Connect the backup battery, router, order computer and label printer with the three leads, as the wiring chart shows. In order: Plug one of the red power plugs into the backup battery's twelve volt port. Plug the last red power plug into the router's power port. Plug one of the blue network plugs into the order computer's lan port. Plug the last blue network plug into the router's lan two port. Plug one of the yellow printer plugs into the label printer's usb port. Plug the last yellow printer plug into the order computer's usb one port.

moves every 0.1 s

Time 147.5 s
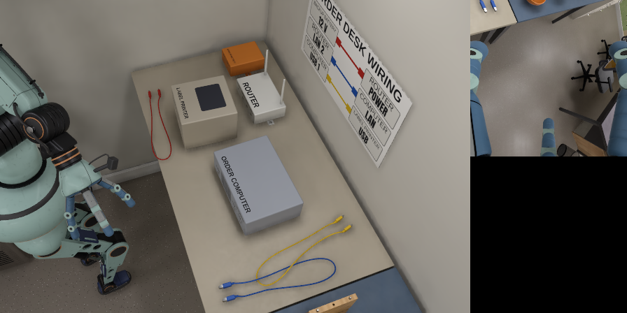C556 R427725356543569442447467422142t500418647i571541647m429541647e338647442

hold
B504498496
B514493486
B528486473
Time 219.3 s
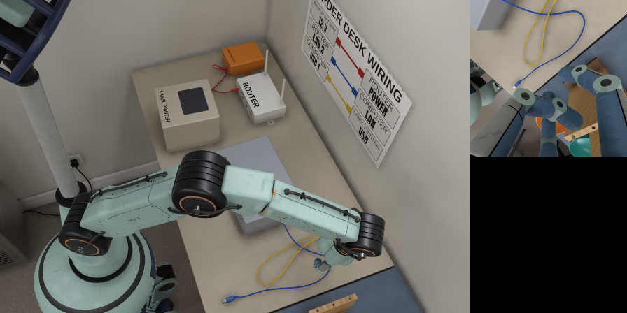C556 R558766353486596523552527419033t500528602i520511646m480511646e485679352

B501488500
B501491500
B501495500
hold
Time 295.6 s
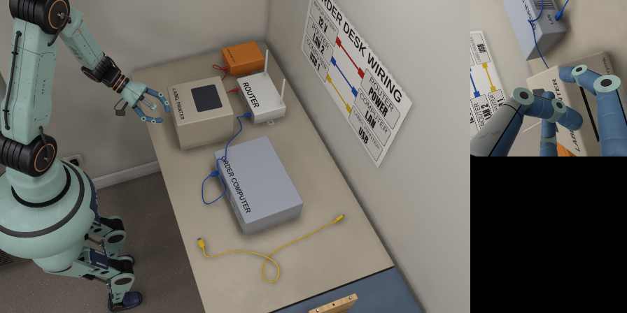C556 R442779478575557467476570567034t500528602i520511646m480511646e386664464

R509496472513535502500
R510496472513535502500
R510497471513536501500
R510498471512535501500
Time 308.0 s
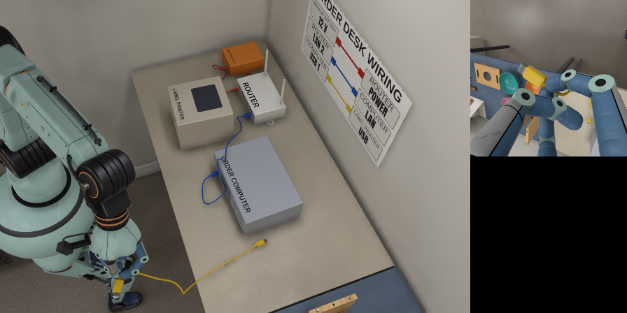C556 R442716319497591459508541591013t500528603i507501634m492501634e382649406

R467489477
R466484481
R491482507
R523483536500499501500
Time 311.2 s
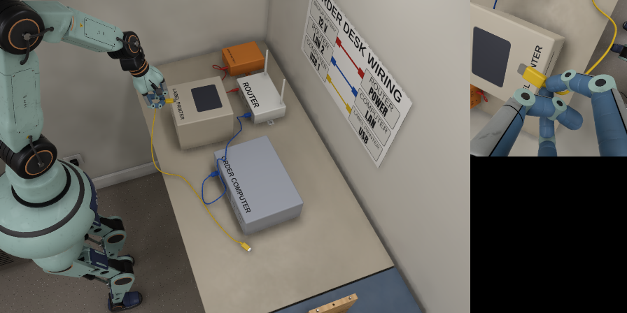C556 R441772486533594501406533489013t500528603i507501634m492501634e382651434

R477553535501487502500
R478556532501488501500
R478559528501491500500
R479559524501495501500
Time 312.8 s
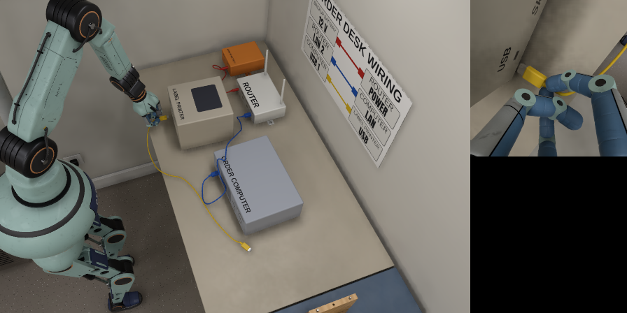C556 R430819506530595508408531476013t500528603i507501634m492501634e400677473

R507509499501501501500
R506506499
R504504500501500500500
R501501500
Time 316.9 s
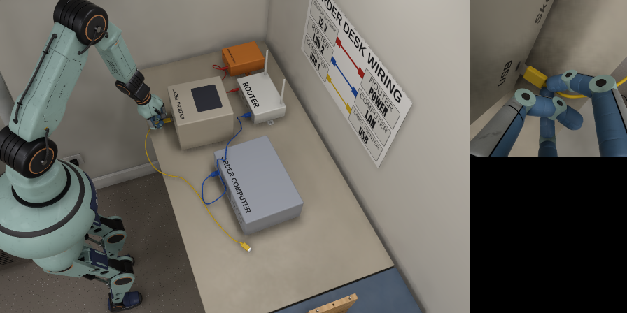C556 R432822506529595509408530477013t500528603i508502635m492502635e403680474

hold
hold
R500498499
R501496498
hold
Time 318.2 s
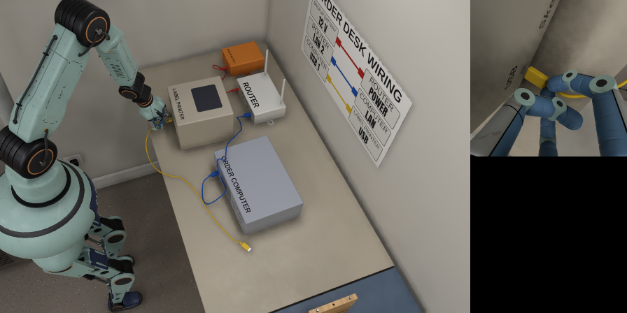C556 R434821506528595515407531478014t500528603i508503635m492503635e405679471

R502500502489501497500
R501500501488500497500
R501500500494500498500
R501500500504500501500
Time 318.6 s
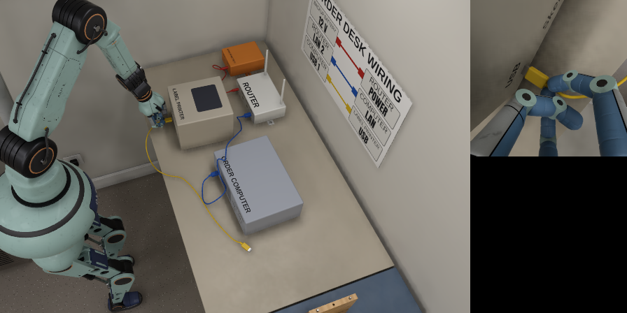C556 R434821506531595503408531475014t500528603i508503635m492503635e402680474

R501500499507500502500
R501500499504500502500
hold
hold
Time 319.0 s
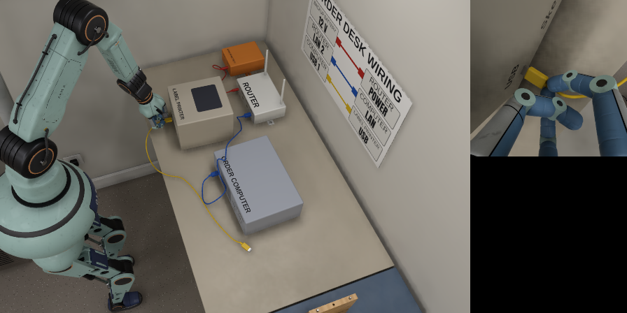C556 R434821506529595509408530476014t500528603i508503635m492503635e403680473

hold
R502500501500501498500
R504500502501501496500
R504499503501501496500
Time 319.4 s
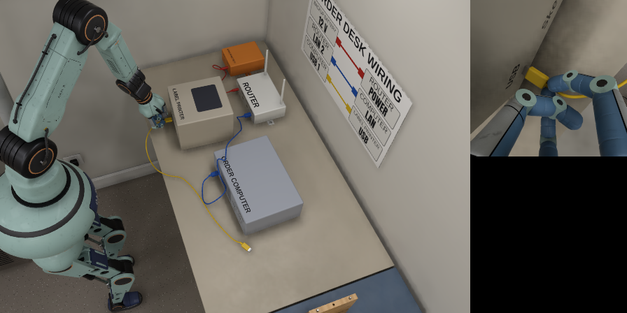C556 R434821506531595509408533477014t500528603i508503635m493504635e403680473

R505499502500501497500
R505500502
R506500502
R506500502
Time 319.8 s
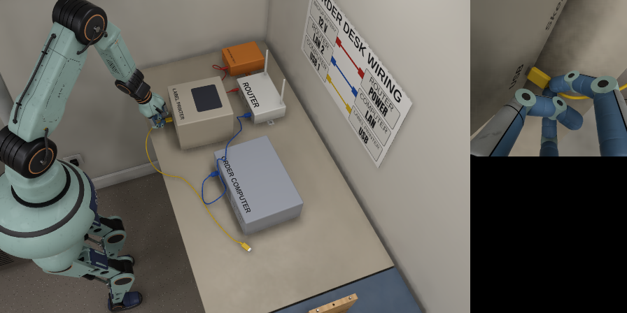C556 R435821506534594509409535478016t500528603i508505636m493506635e403680474

R507500502t500500499
R507500502
R507501502
R506500502t500500501
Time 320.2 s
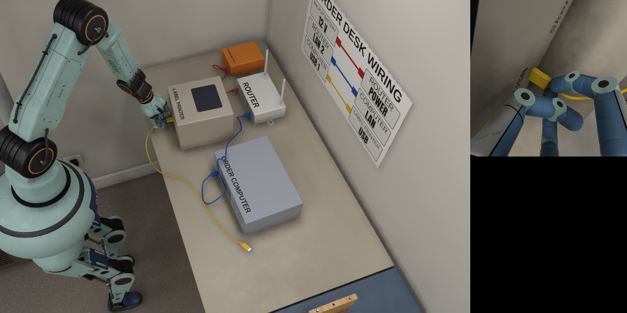C556 R436821507533594509409535478016t500528602i508506636m493507636e403680473

R507500502
Rt500500498
hold
hold
R505500502
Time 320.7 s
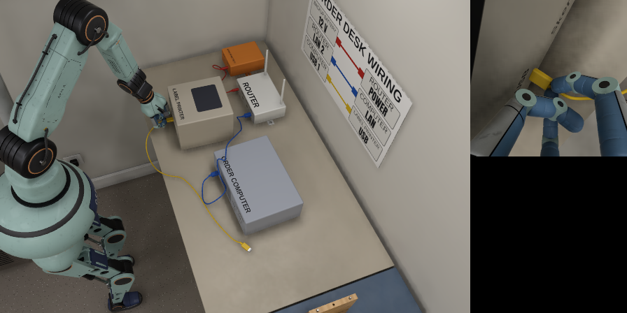C556 R437821507533594509409535478017t500528600i508507636m493508636e403680473

R502500501
R498500500
R497501499
R496500499
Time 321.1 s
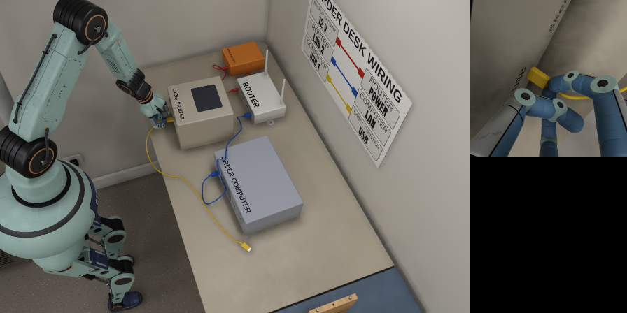C556 R436821507534594509409535478015t500528600i508504635m492504635e403680474

hold
hold
hold
hold
Ri508505504m492505504
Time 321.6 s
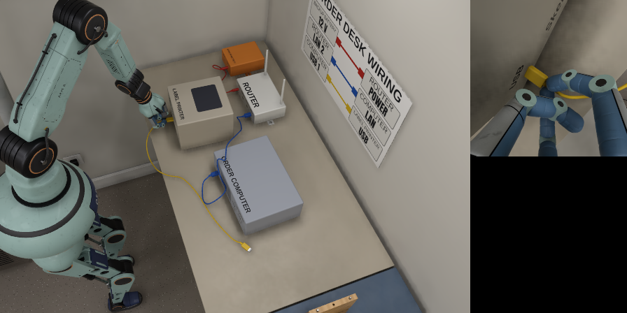C556 R435821506534594509409535478014t500528600i508502635m492502635e403680474

Ri511508505m489507505
Ri512509506m488509506
Rt500500501i513509506m487509506
Ri504503504m496503504
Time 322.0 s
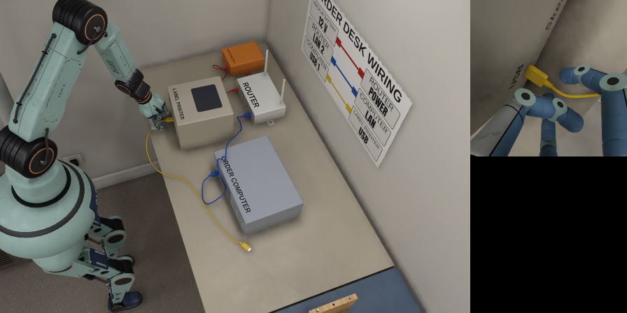C556 R435821506534594509409535478036t500528601i522512642m478512642e402680474

Rt500500502i499500503m501500503
Ri497499503m503499503
hold
hold
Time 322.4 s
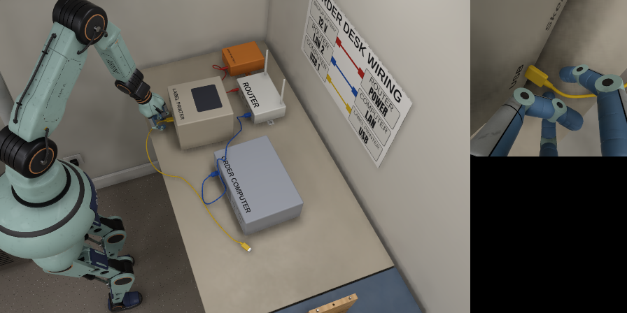C556 R435821506534594509409535478034t500528602i520511646m480512646e402680474

R500491500m500500501
R500480500i500500501
R498469499
R497461499
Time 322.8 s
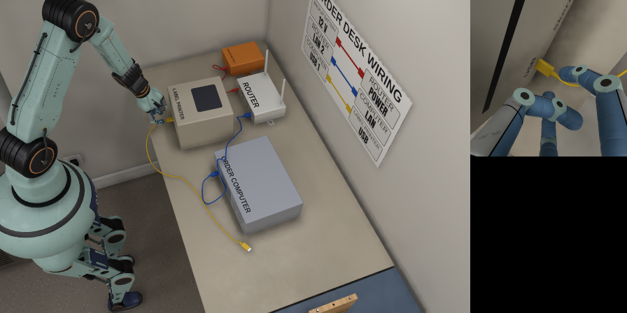C556 R434810506534594509409535478034t500528602i520511647m480512647e399674469

R493458497
R489461496
R492476497
R497493499
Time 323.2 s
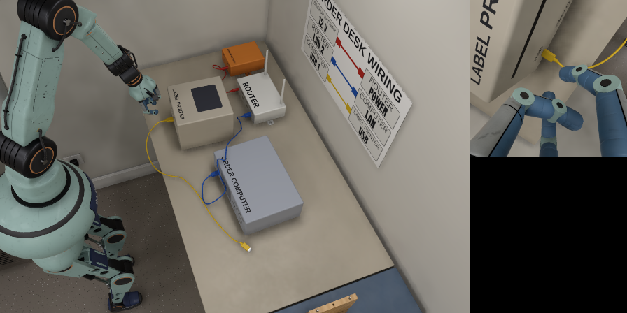C556 R431797505534594509409535478034t500528602i520511647m480512647e392663459

hold
hold
R500496500
R500490500
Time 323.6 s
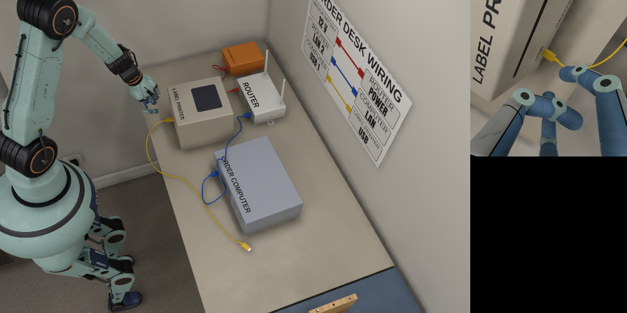C556 R431796505534594509409535478034t500528602i520511647m480512647e392663459

R500484500
R500481500
R500486500
hold
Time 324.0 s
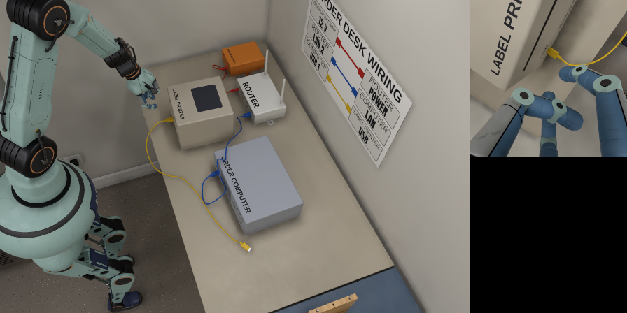C556 R431789505534594509409535478034t500528602i520511647m480512647e389660454

hold
hold
hold
B500498500
B500496500
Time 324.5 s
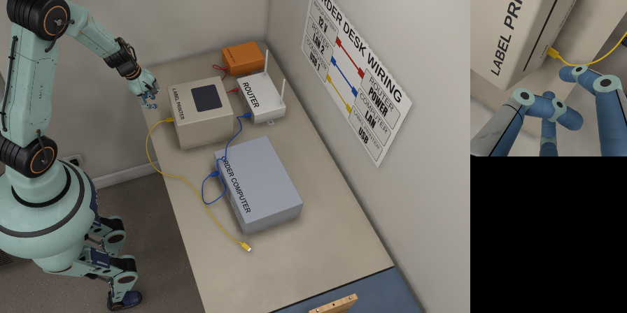C556 R431790505534594509409535478034t500528602i520511647m480512647e389660454

B500494500
B501492500
B501490500
B501488500
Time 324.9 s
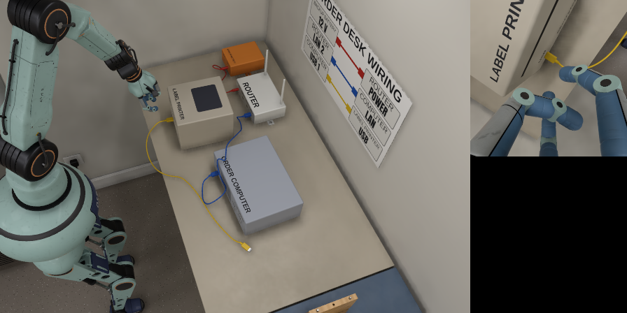C556 R433790502534594509409535478034t500528602i520511647m480512647e390660451

B501485500
B501483500
B501481500
B501478500
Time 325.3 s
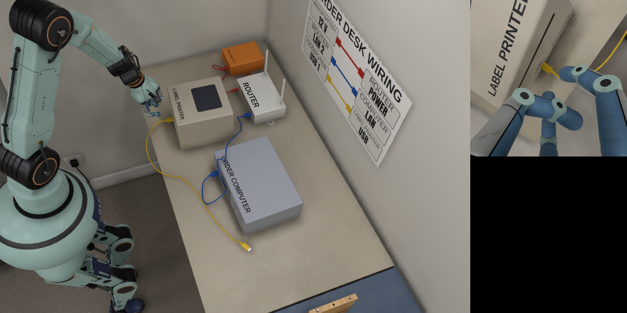C556 R435790495534594509409535478034t500528602i520511647m480512647e393660444

B501476500
B501475500
B502473500
B502472500
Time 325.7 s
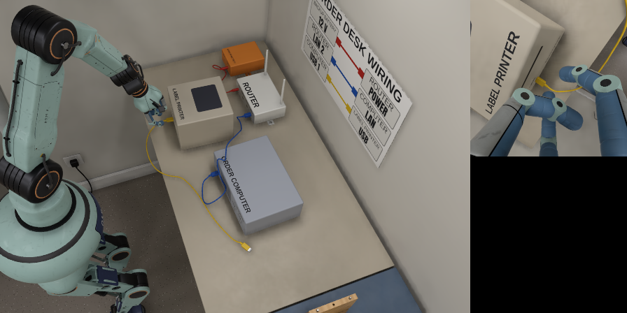C556 R440790485534594509409535478034t500528602i520511647m480512647e398660434

B502470500
B502468500
B502466500
B502465500
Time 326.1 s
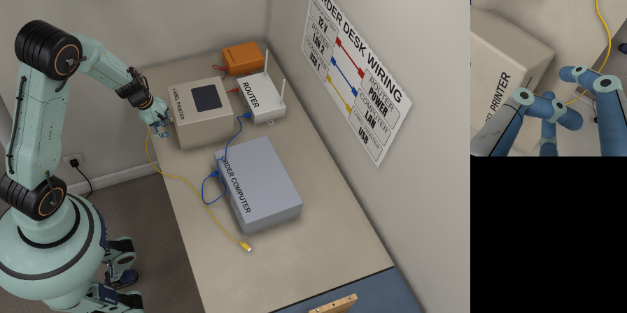C556 R445790472534594509409535478034t500528602i520511647m480512647e403660421

B502464501
B502463501
B502462500
B502462500
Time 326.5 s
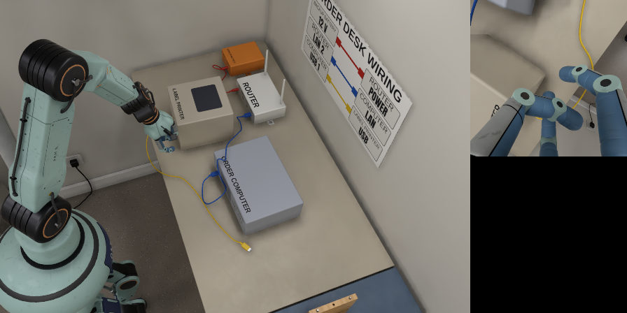C556 R451790458534594509409535478034t500528602i520511647m480512647e409660406

B502461500
B502460500
B502460500
B502460500
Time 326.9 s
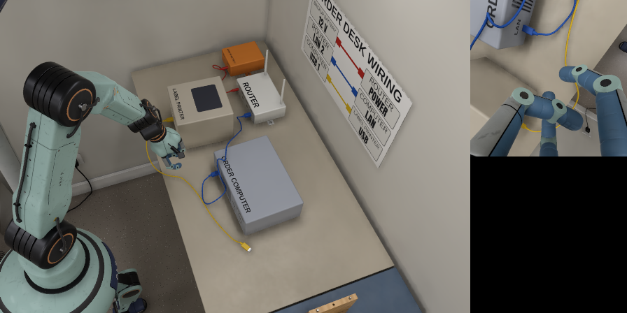C556 R457790443534594509409535478034t500528602i520511647m480512647e416660390

B502460500
B503460500
B503461500
B502461500
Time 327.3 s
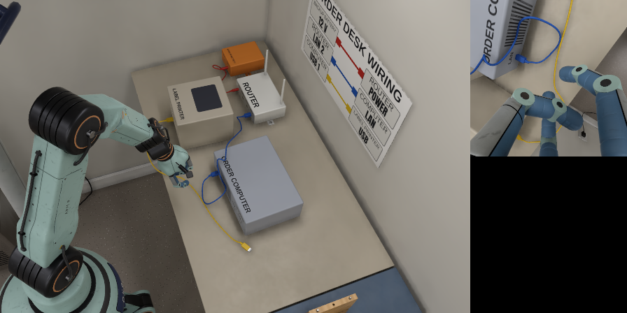C556 R465790425534594509409535478034t500528602i520511647m480512647e423660374

B502461500
B502462500
B502462500
B502463500
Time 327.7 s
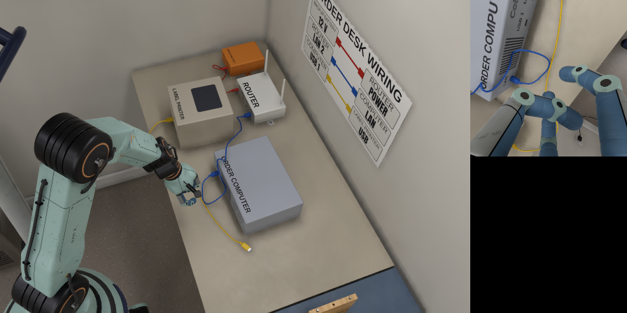C556 R470790412534594509409535478034t500528602i520511647m480512647e429660358

B502464500
B502465500
B502467501
B502469501
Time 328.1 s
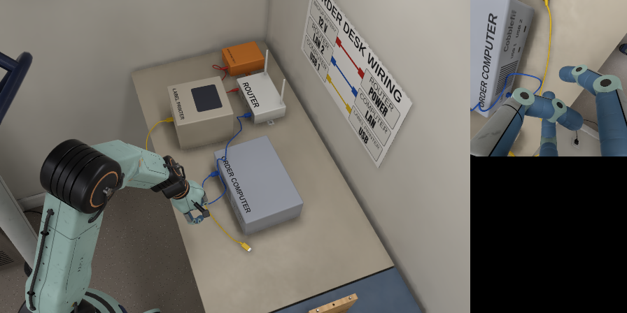C556 R477790396534594509409535478034t500528602i520511647m480512647e435660344

B502470500
B502471500
B501472500
B501475500
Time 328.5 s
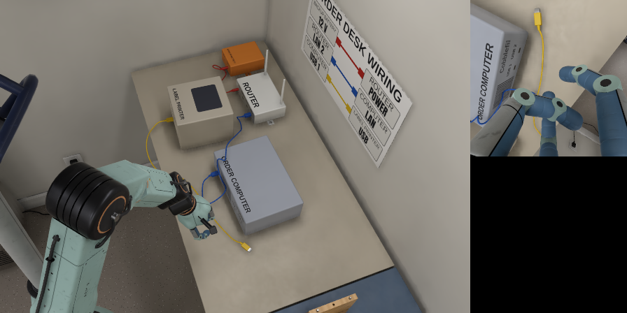C556 R481790385534594509409535478034t500528602i520511647m480512647e440660333

B501477500
B501479500
B501481500
R500500500 B501483500
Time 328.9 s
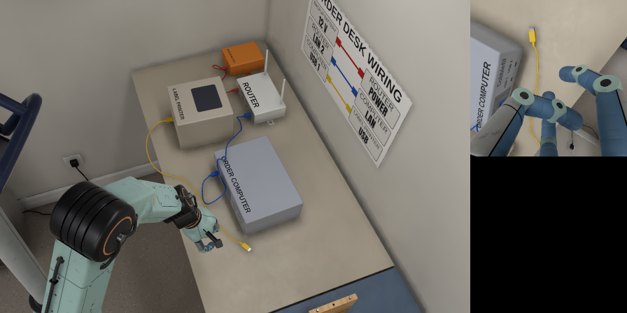C556 R485790375534594509409535478034t500528602i520511647m480512647e443660324

B501485500
B501487500
B501490500
B500492500
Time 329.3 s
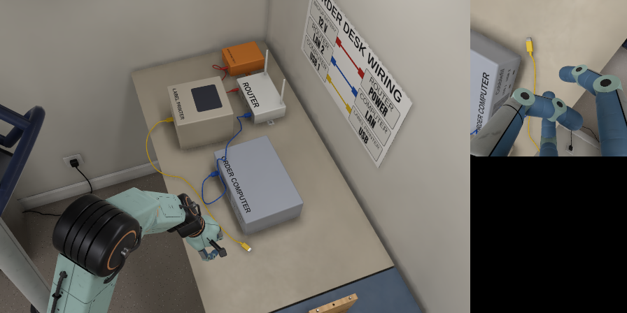C556 R488790370534594509409535478034t500528602i520511647m480512647e446660319

B500494500
hold
hold
hold
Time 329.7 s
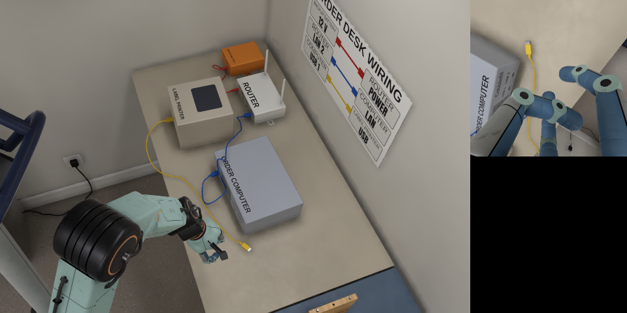C556 R488790368534594509409535478034t500528602i520511647m480512647e446660317

R507502513500509498500
R516505525501519497500
R524513538502522496500
R527523543502522495500
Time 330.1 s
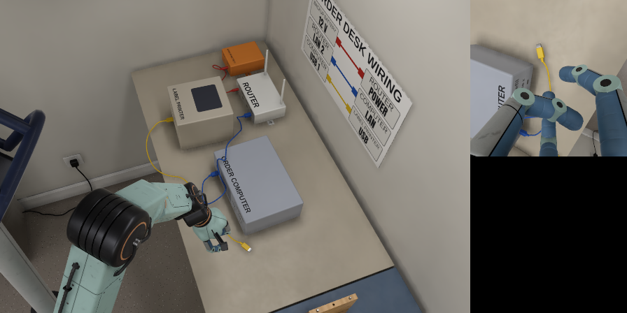C556 R495792378538592502408538499034t500528602i520511647m480512647e449666327

R522538536500521496500
R515546525498518497500
R507532512498511498500
hold
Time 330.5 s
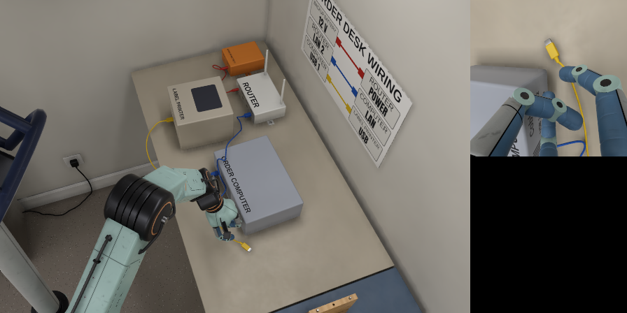C556 R501808389541591489412542521034t500528602i520511647m480512647e455684344

R500500500
hold
Rt500490511i500500491m500500491
R501502500501504500500t500463526i503502488m497502488
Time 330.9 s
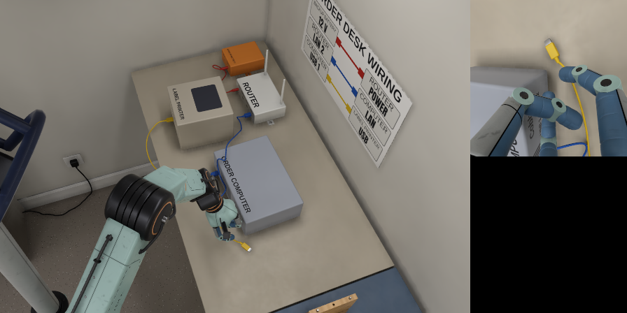C556 R502808389541590490412543521031t500526605i519511645m481511644e455684344

R501505500501508500500t500452527i503502490m497502490
R500508501501508500500t500464515i502501494m498501494
R500511501500506500500t500480506i500500497
R500511501500504500500t500494500
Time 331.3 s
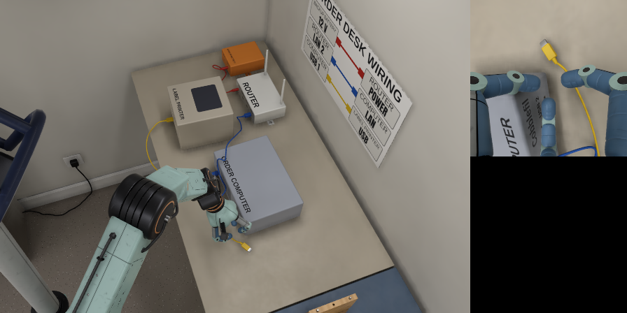C556 R502812389540591486415542531030t500479631i521512633m479512633e456688346

R500511500500503500500t500497501
R500510500500502500500
R500508500499502500500t500499501
R500506500
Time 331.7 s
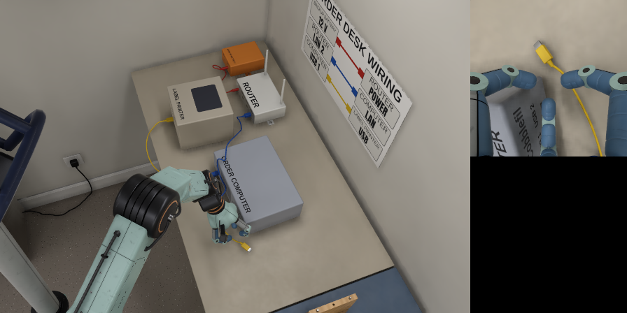C556 R502815389539591485416542534032t500476632i521512633m479512633e457691348

R500504500
R501502500
hold
hold
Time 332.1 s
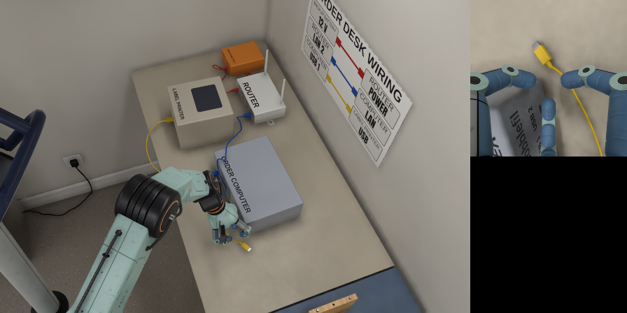C556 R502817389539591484416542534032t500476633i521512633m479512633e457692349

hold
Rt500511504
hold
Rt500518495
Rt500520489
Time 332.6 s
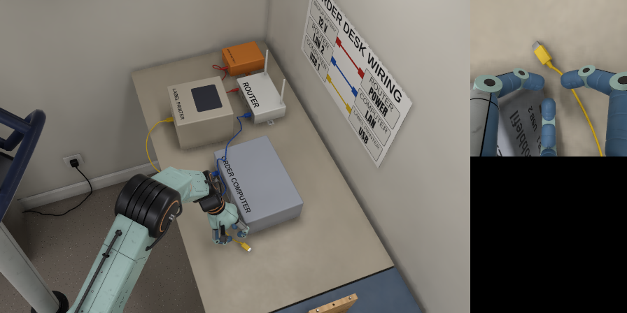C556 R502817389539591484416542534024t500489635i521512633m479512633e457692349

Rt500520488
Rt500518486
Rt500516485
Rt500515483
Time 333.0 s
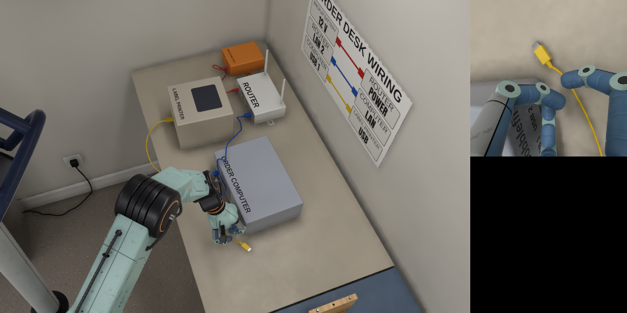C556 R502817389539591484416542534026t500514617i521512633m479512633e457692349

Rt500513485
Rt500509489
hold
Rt500502498
